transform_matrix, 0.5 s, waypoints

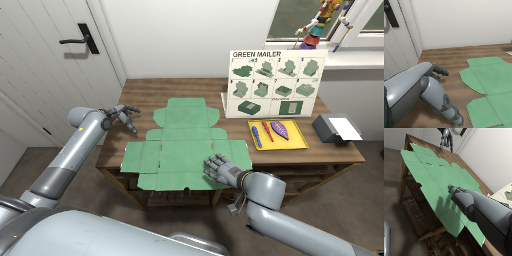R 356 -33 800, -2 1 -100, 73 69 -1, 27, tips 57 103 74, 33 143 96, 6 150 106, -22 144 97. L 526 390 829, 22 -52 -83, -90 -43 2, 71, tips 17 13 122, 29 -105 124, 6 -44 75, -13 -40 67. Base. Head 15 52. Camera 122 19 1400, 59 16 -79, 26 -97 0
right matrix: -0.687 0.726 -0.020 0.356 0.726 0.687 0.012 -0.033 0.023 -0.006 -1.000 0.800; gripper: 0.027; thumb: 0.057 0.103 0.074; index: 0.033 0.143 0.096; middle: 0.006 0.150 0.106; ring: -0.022 0.144 0.097
left matrix: 0.364 -0.905 0.222 0.526 -0.743 -0.426 -0.517 0.390 0.562 0.023 -0.827 0.829; gripper: 0.071; thumb: 0.017 0.013 0.122; index: 0.029 -0.105 0.124; middle: 0.006 -0.044 0.075; ring: -0.013 -0.040 0.067
base: 0.000 0.000 0.000
head: 0.263 0.908

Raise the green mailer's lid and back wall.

right matrix: -0.852 0.523 0.035 0.284 0.524 0.849 0.069 -0.004 0.006 0.077 -0.997 0.795; gripper: 0.026; middle: 0.006 0.153 0.102
left matrix: 0.316 -0.855 0.411 0.585 -0.525 -0.519 -0.675 0.421 0.790 -0.002 -0.613 0.834; ring: -0.013 -0.039 0.067
